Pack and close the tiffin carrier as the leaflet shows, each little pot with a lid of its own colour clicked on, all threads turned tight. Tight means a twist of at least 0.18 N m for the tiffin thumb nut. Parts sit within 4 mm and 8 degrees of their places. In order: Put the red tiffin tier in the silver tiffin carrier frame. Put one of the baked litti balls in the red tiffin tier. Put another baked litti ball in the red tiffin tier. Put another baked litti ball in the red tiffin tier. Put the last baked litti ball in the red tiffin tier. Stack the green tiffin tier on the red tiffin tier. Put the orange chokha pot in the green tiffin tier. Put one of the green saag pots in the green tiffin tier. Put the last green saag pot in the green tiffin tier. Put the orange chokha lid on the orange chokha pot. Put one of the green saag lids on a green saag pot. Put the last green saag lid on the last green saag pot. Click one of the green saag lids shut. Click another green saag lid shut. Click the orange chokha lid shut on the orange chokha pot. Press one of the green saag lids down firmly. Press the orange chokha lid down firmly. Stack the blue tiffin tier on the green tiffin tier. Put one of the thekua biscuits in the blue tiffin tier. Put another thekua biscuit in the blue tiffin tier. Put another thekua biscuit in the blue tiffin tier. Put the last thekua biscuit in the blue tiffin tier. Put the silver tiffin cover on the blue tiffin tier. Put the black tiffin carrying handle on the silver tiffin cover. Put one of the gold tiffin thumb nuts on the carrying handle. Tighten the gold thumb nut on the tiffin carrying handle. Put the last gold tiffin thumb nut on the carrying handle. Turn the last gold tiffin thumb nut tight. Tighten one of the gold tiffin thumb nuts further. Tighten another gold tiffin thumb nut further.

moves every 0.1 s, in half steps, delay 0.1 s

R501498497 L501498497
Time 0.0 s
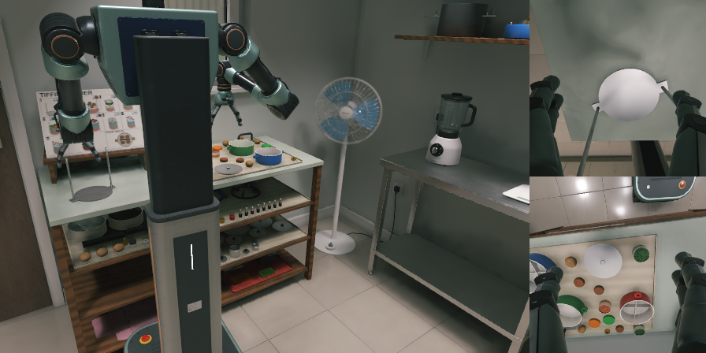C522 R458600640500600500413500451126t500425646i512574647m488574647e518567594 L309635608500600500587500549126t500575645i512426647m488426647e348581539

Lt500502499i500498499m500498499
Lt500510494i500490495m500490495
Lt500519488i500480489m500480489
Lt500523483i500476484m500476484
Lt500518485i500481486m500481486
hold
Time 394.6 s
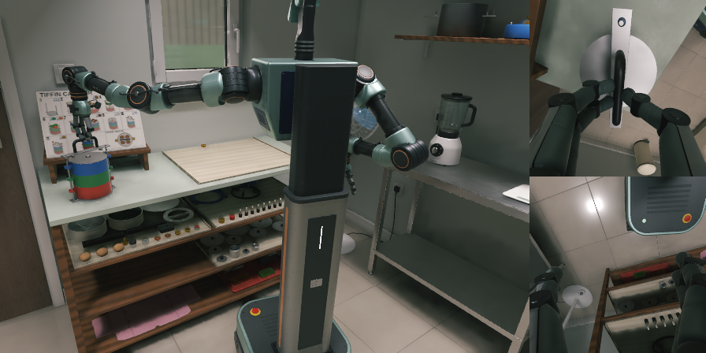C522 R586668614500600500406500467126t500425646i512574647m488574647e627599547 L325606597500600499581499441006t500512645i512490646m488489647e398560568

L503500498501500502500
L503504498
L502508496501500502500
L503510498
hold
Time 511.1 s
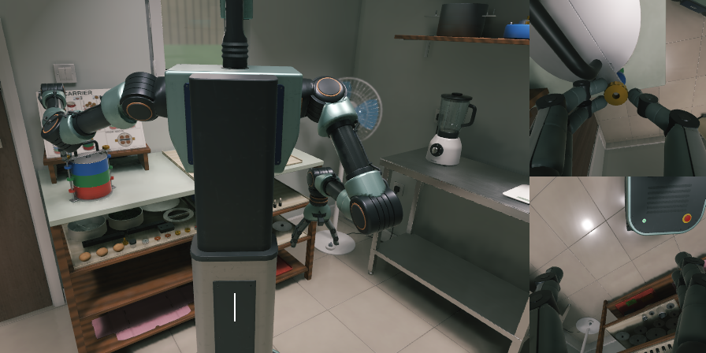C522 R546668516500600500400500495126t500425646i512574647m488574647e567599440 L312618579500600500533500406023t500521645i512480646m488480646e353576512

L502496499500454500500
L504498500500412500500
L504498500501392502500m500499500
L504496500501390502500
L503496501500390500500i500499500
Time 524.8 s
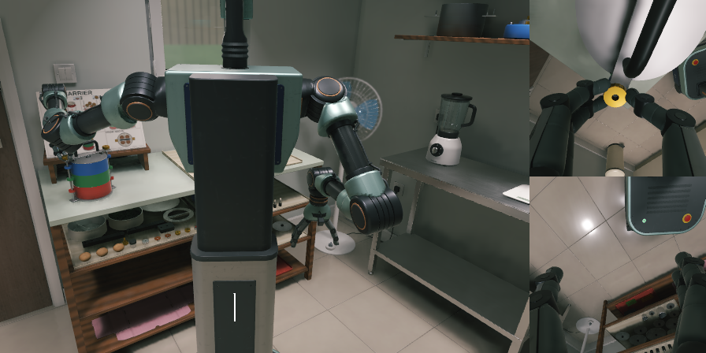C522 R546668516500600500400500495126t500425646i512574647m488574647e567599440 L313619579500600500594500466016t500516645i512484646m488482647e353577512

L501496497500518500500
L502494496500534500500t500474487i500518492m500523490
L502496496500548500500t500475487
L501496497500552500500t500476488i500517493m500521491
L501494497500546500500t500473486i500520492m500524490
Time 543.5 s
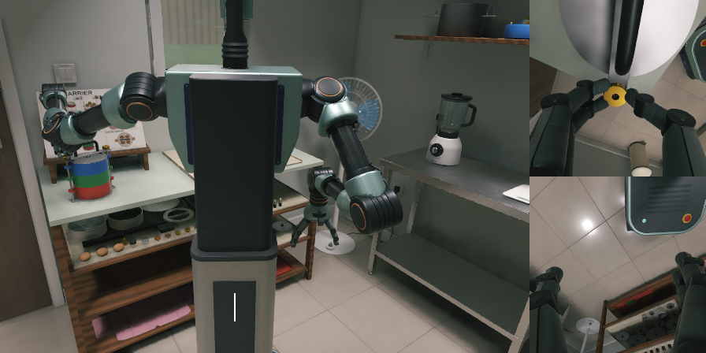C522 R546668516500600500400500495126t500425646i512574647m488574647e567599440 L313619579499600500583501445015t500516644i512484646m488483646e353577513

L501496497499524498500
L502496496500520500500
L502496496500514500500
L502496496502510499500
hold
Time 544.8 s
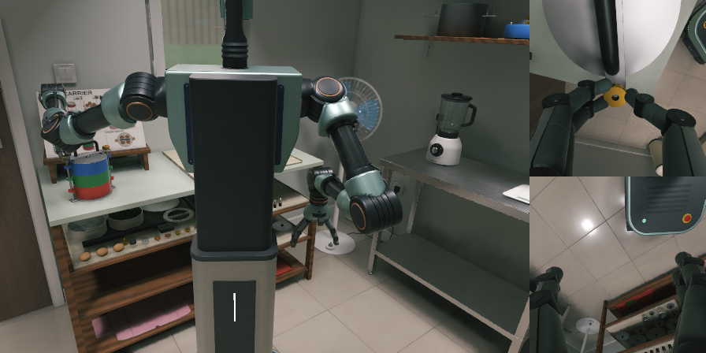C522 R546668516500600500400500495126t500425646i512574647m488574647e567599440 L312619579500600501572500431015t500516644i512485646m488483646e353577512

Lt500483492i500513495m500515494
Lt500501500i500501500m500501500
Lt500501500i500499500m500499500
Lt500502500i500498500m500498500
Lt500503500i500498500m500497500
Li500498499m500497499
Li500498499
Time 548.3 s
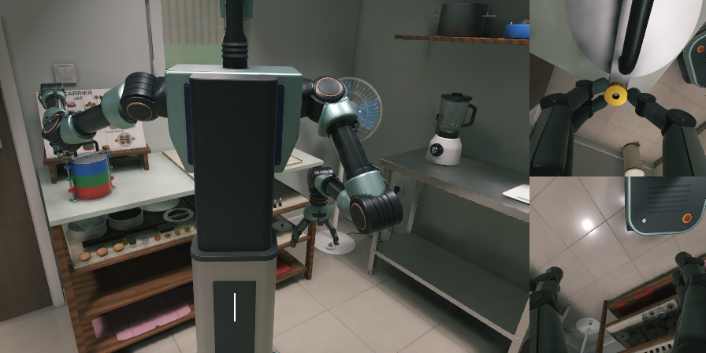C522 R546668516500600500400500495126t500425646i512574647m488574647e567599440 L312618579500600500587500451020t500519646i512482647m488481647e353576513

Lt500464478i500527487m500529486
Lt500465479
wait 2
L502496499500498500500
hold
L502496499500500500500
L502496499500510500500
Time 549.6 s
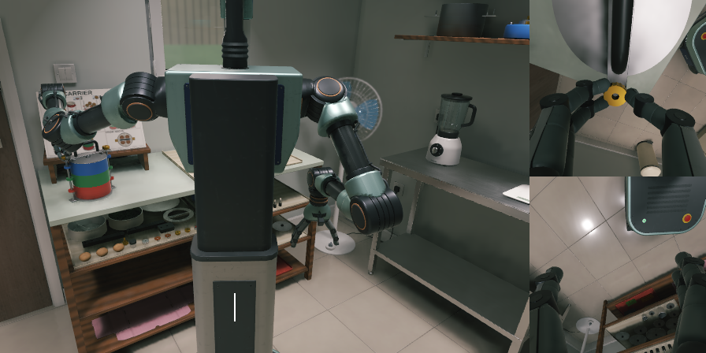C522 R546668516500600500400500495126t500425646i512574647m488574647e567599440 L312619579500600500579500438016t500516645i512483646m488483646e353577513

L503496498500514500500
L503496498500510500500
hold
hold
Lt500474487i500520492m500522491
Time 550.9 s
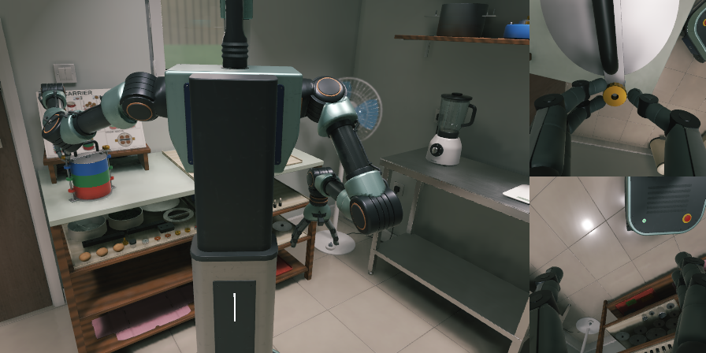C522 R546668516500600500400500495126t500425646i512574647m488574647e567599440 L312618579500600500571500430026t500521645i512479646m488478646e353576513

hold
hold
L502474499t500501501
L502450499
L501432502500496500500t500501500m500500499
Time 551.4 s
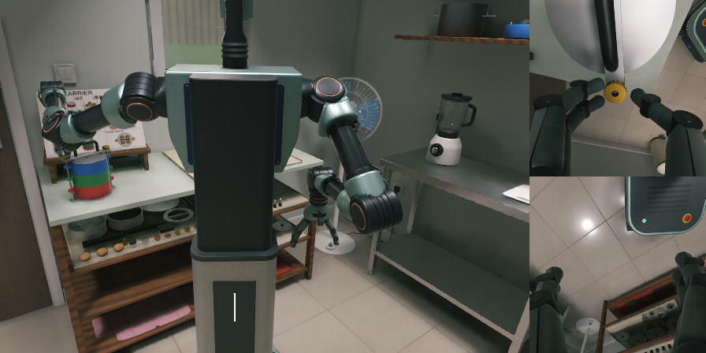C522 R546668516500600500400500495126t500425646i512574647m488574647e567599440 L312615579500600500571500430030t500524645i512477647m488477647e353576513

L502428508500486500500
L501442525500464500500
L499458540500442500500m500499500
L497470553500428500500
L496478556499422503500
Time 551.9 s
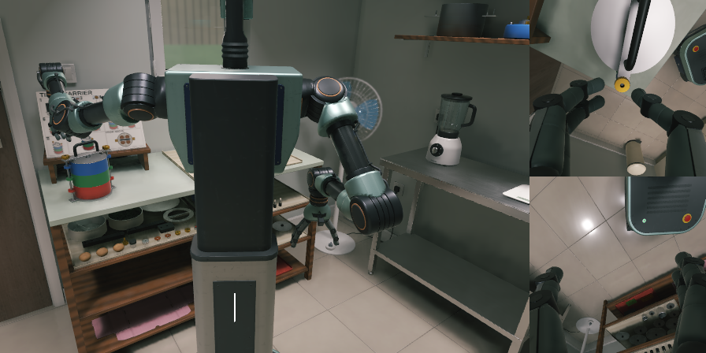C522 R546668516500600500400500495126t500425646i512574647m488574647e567599440 L311600587501600500593499463031t500525645i512477647m488477646e357567528

L499486545499436503500
L500490531501456502500
L499494514501478502500
hold
hold
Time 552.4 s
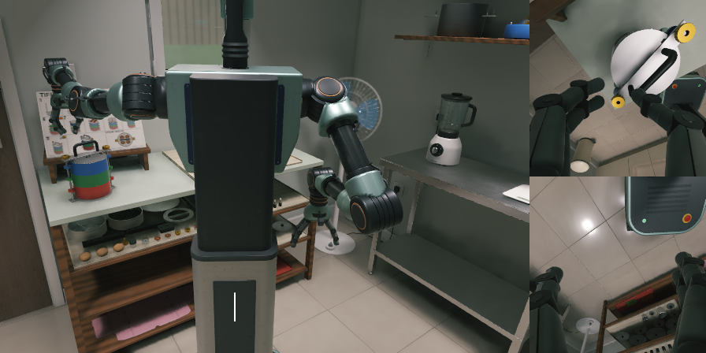C522 R546668516500600500400500495126t500425646i512574647m488574647e567599440 L311598595500600500600500498031t500525645i512477647m488477646e362559537

hold
B501499500
B507494500
B518484501
B529474501
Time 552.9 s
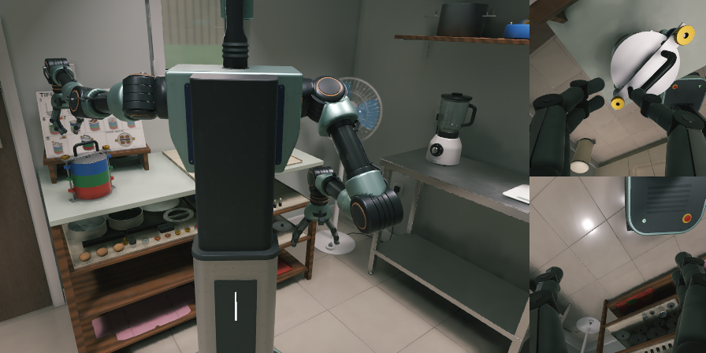C522 R547668517500600500400500495126t500425646i512574647m488574647e568599441 L311599596500600500600500498031t500525645i512477647m488477646e363559539

B537466501
B539464501
B536467501
B528474501
B517484501
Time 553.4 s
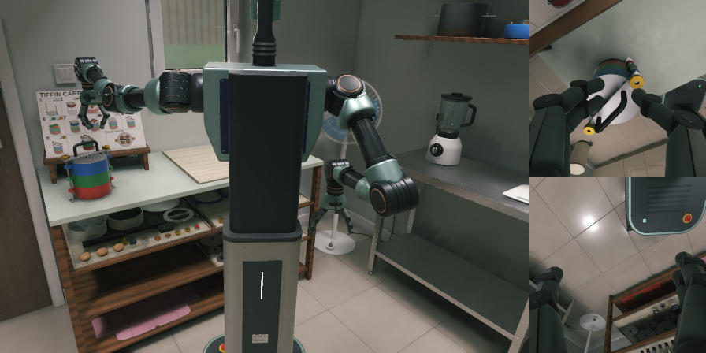C522 R566669541499600499400499494126t500425646i512574647m488574647e586599464 L330598619500600500600500498031t500525645i512477647m488477646e381560560

hold
hold
hold
hold
hold
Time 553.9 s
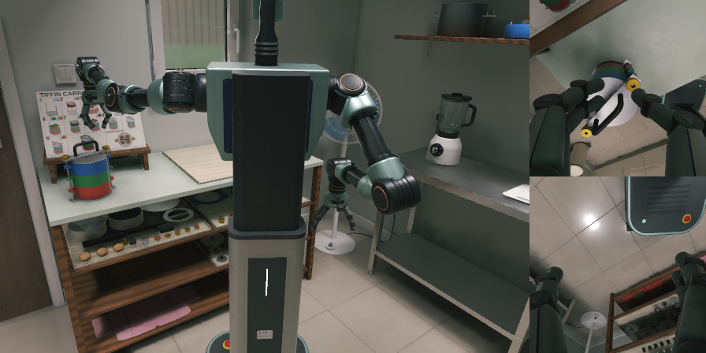C522 R566668540500600500400500494126t500425646i512574647m488574647e587598465 L329598618500600500600500498031t500525645i512477647m488477646e381560561

hold
hold
hold
hold
hold
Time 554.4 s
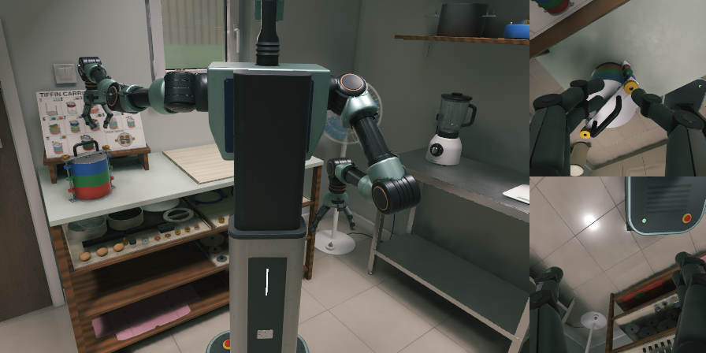C522 R566668541500600500400500494126t500425646i512574647m488574647e587599465 L330598619500600500600500498031t500525645i512477647m488477646e382560562

L515516486t500499500i500501500m500501500
L530538472t500494499i500505499m500504499
L536564462500502500500t500498500i500502500m500502500
L532578464t500493498i500506498m500506499
L520570476t500502501i500498501m500499501
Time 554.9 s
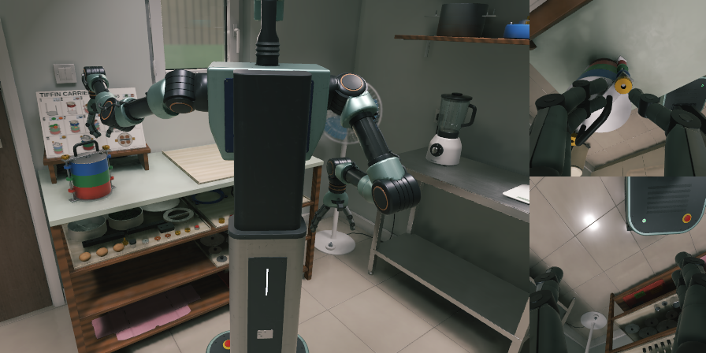C522 R566668541500600500400500494126t500425646i512574647m488574647e587599465 L336609613499600500600501497025t500521645i512480646m488479646e379572552

L509550492
L504522500i500497501
hold
hold
L501498497
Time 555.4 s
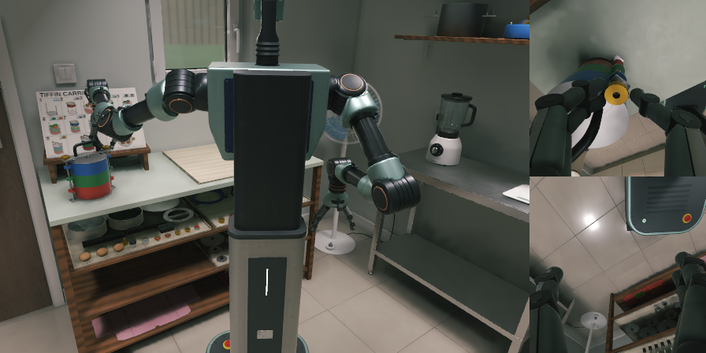C522 R566668541500600500400500494126t500425646i512574647m488574647e587599465 L337618612500600500600500497028t500523646i512478647m488478647e378578546

L501498497500504500500t500499500i500501500m500501500
L502498499500516500500
L503498501500526500500
L503498501500518500500
hold
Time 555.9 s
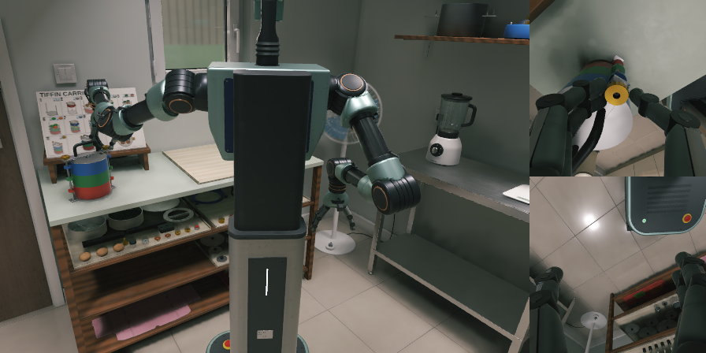C522 R566668541500600500400500494126t500425646i512574647m488574647e587599465 L337619612500600500599500485026t500522646i512479647m488480647e378578546

Lm500499500
hold
Lt500496500i500504500m500503500
L502496499t500493498i500506499m500505499
L502496499500506500500t500483493i500513495m500513496
L502496499500538500500t500481492i500515495m500514495
L502496499500570500500t500487495i500510496m500509497
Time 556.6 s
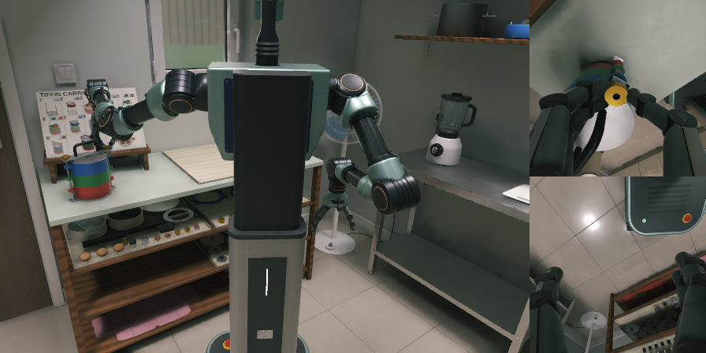C522 R566668541500600500400500494126t500425646i512574647m488574647e587599465 L337619612500600500598500479018t500518645i512483646m488483646e379578547

L501496497501584502500m500509497
L501496497503590501500i500509497
L501496497500590500500i500508497
L501496497500582500500m500508497
L501496497500554500500t500488496
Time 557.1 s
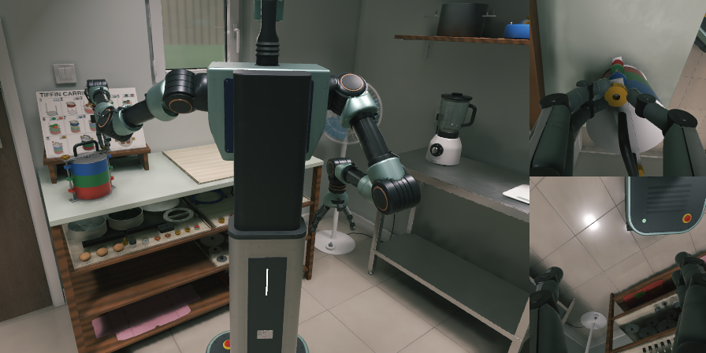C522 R566668541500600500400500494126t500425646i512574647m488574647e587599465 L337619612500600500554500416017t500518645i512484646m488484646e378578546

hold
Lm500508498
hold
Lt500491497i500506498m500506498
Lt500497499i500502499m500502499
Lt500501500i500499500m500499500
Lt500502500i500498500m500498500
Lt500503500i500497500m500497500
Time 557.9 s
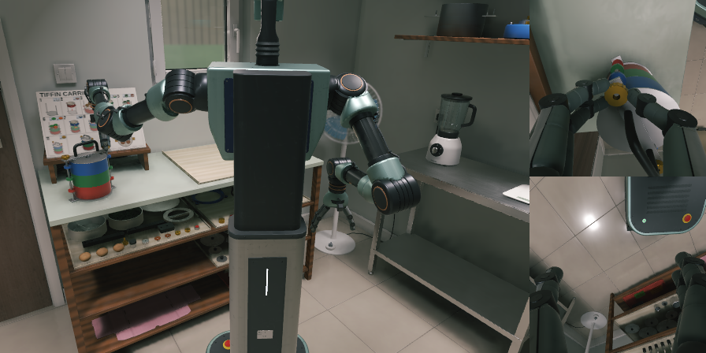C522 R566668541500600500400500494126t500425646i512574647m488574647e587599465 L337619612500600500540500408020t500519645i512483646m488483646e378578546

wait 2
Lt500501500i500498500m500498500
Lt500501500
Lt500501500m500498500
L502496499500494500500i500499500
L502496499500458500500
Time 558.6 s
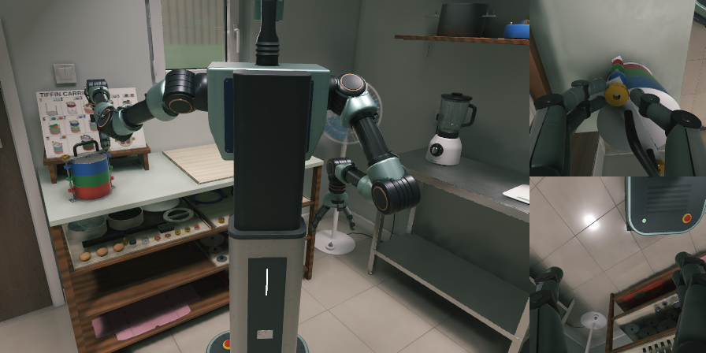C522 R566668541500600500400500494126t500425646i512574647m488574647e587599465 L337619612500600500540500408028t500523645i512479646m488478646e378578546

L503496498500418500500
L503498498500400500500
L503498498500404500500
L504498500500440500500
hold
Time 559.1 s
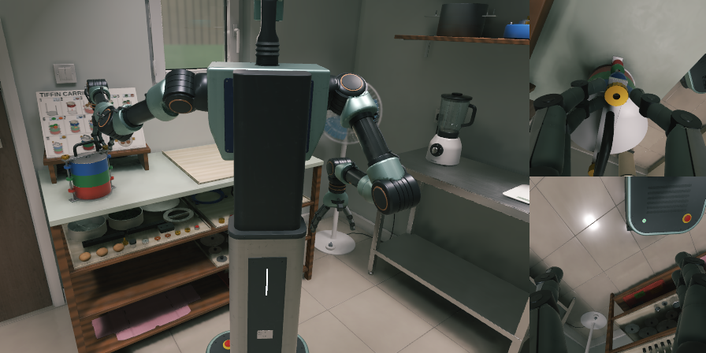C522 R566668541500600500400500494126t500425646i512574647m488574647e587599465 L337619612500600500591500458028t500523645i512478646m488478646e378578546

L502496499
hold
Lt500496500i500503500m500503500
L502496496501498502500t500495500i500504500m500504500
Lt500495500
L501496497500498500500t500495500i500504500m500504500
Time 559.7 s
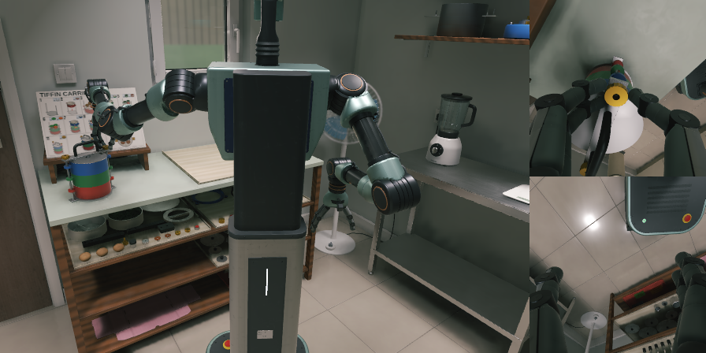C522 R566668541500600500400500494126t500425646i512574647m488574647e587599465 L338618612500600500593500463024t500520645i512480646m488480646e378578546

Lt500500499i500504500m500499500
Lt500500499i500501500m500499500
Lt500486494i500508497m500509497
Lt500473488i500518493m500520493
L502498496500504500500t500476489i500516493m500517493
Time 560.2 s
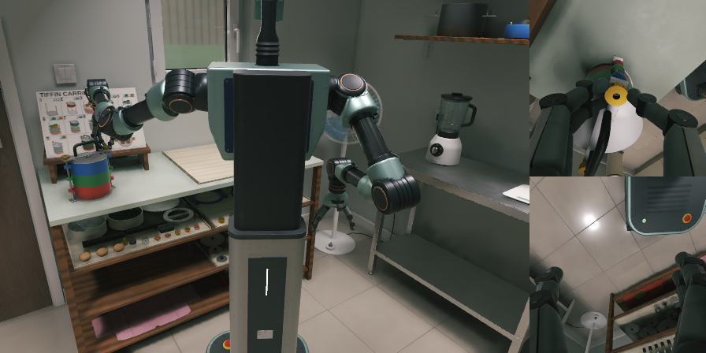C522 R566668541500600500400500494126t500425646i512574647m488574647e587599465 L338618612500600500593500463018t500518645i512483646m488482646e378578547

L501496497500518500500t500477489i500516493m500517493
L501496497500536500500t500476488i500518493m500518493
L501496497500546500500t500474486i500520491m500519492
L501496497500552500500t500471484i500522490m500522491
L501496497500546500500t500468481i500525488m500524489
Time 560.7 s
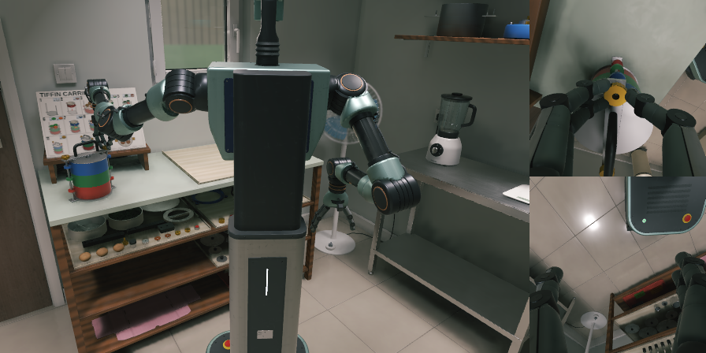C522 R566668541500600500400500494126t500425646i512574647m488574647e587599465 L338618612500600500579500439016t500517645i512484646m488483646e378578546

L501496497501538502500t500467481m500525489
L501496497503528501500
L499496498500516500500i500525488
L499496498500508500500
hold
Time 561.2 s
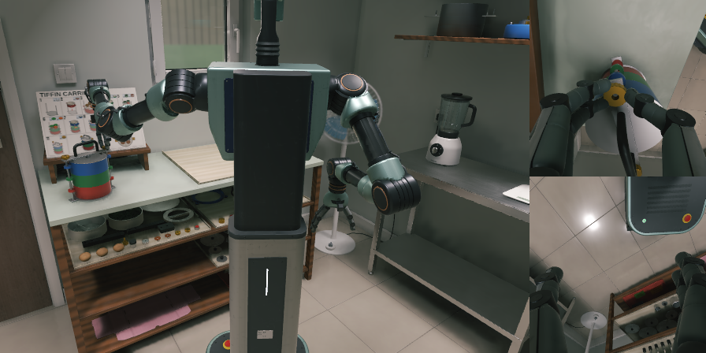C522 R566668541500600500400500494126t500425646i512574647m488574647e587599465 L338618612500600500561500421015t500516644i512485645m488483646e378578546

hold
Lt500475487i500518492m500520492
Lt500491497i500507498m500507498
Lt500501500i500499500m500499500
Lt500502500i500498500m500498500
Lt500502500i500497500m500497500
Lt500502500i500497500m500497500
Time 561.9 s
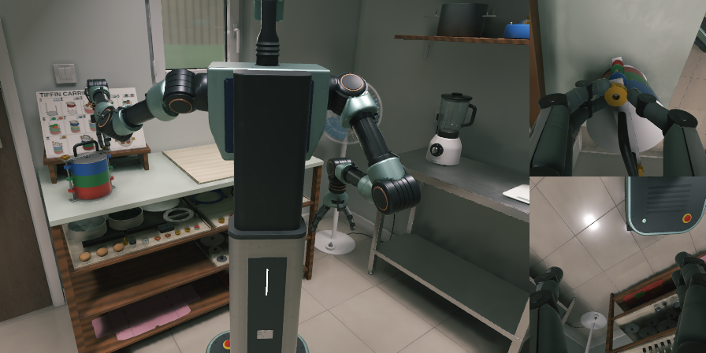C522 R566668541500600500400500494126t500425646i512574647m488574647e587599465 L337618612500600500560500420021t500519645i512482646m488481646e378578546

hold
Lt500501499m500499500
Lt500501500i500499500
Lt500502500i500498500m500499500
Lt500503500
Lt500502500i500498500
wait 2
L503498498500454500500
L503498498500416500500
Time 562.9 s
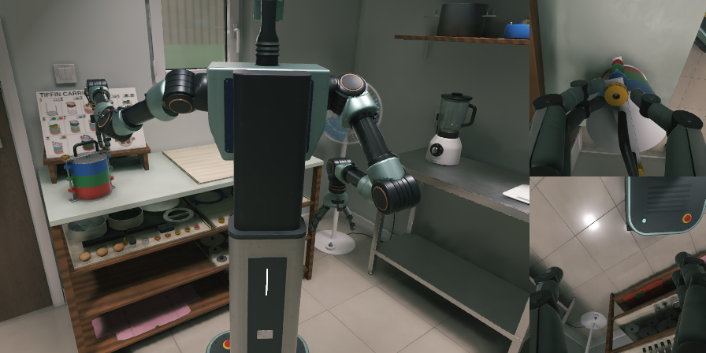C522 R566668541500600500400500494126t500425646i512574647m488574647e587599465 L337618612500600500564500423029t500523645i512478646m488478646e378578546

L503498498500440500500
L502496499500478500500
L502496499
hold
Lt500497500i500503500m500504500
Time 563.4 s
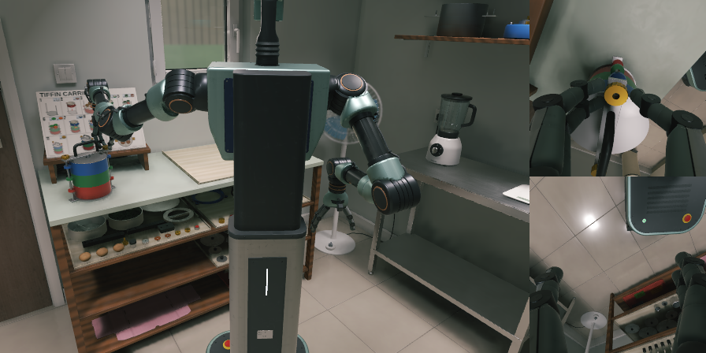C522 R566668541500600500400500494126t500425646i512574647m488574647e587599465 L337618612500600500587500451029t500523645i512478646m488478646e378578546

hold
Lt500496500i500504500m500504500
Lt500496500i500504500m500504500
Lm500499500
Lt500501500i500501500m500499500
Lt500488495i500509497m500510496
Lt500478490i500517494m500520493
Lt500479491i500516494m500517494
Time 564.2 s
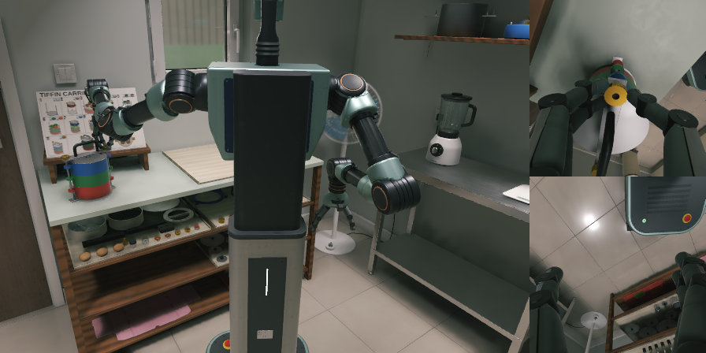C522 R566668541500600500400500494126t500425646i512574647m488574647e587599465 L338619612500600500587500451019t500518644i512483646m488482646e378578546

Lt500477489i500517493m500518493
Lt500476487i500518492m500519492
Lt500473486i500520491m500522491
Lt500470483i500523489m500524489
Lt500469482i500524489m500526488
L501496497500502500500
L501496497500510500500
L501496497500520500500
L501496497500526500500
L501496497500526500500
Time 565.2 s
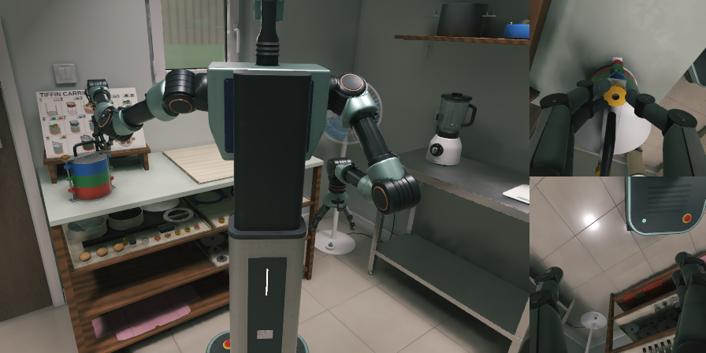C522 R566668541500600500400500494126t500425646i512574647m488574647e587599465 L338619612500600500583500445016t500517644i512484645m488483646e378578546

L503496498500524500500
L503496498500520500500i500525488m500523489
L504496500502514499500
L504496500500510500500
hold
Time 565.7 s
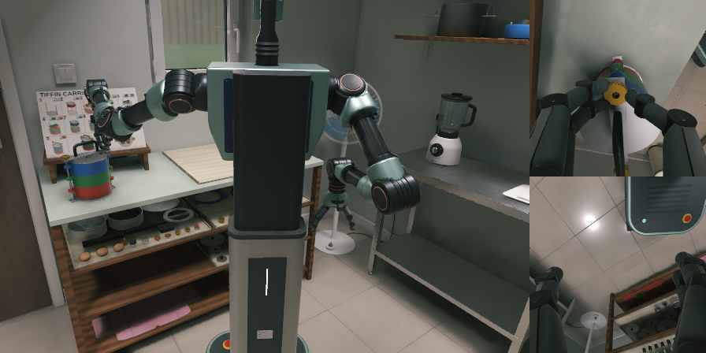C522 R566668541500600500400500494126t500425646i512574647m488574647e587599465 L337619612500600500571500430015t500516644i512483646m488485645e378578546

L504496500500502500500
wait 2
Lt500483493i500514495m500512496
Lt500501500i500501500m500501500
Lt500501500i500499500m500499500
Lt500502500i500498500m500498500
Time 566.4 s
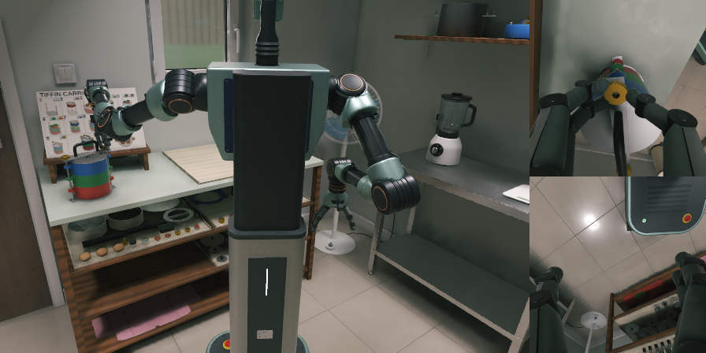C522 R566668541500600500400500494126t500425646i512574647m488574647e587599465 L337618612500600500570500429019t500519645i512482646m488483646e378578546

Lt500502500i500497500m500497500
hold
Lm500499499
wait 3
L500496496t500502500i500498500m500497500
L499496494t500504501i500497500m500496501
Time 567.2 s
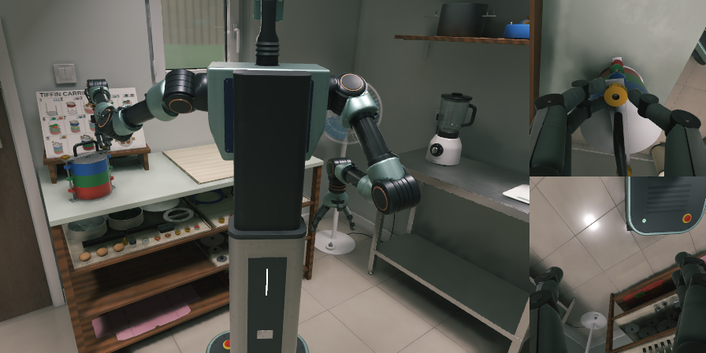C522 R566668541500600500400500494126t500425646i512574647m488574647e587599465 L337619612500600500570500428024t500521645i512479646m488480646e378578546

L499496494
hold
L501498497t500502500
Lm500499500
hold
hold
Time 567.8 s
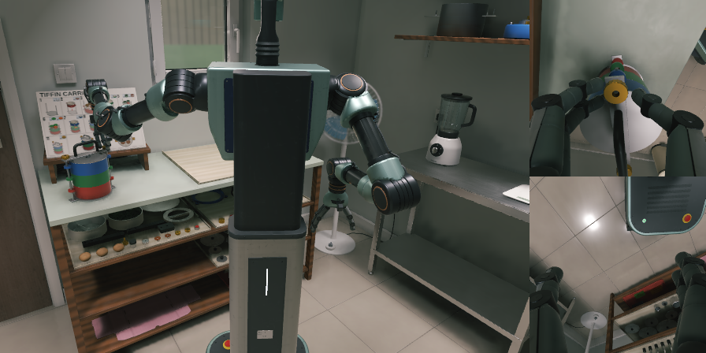C522 R566668541500600500400500494126t500425646i512574647m488574647e587599465 L337619611500600500570500428033t500525645i512476646m488476646e378578546

L505496501500462500500t500498500i500501500m500502500
L508496505500428500500t500492498i500506499m500506499
L507496503500444500500t500497500i500502500m500502500
Lt500492497i500507498m500507498
Lt500503501i500499500m500498500
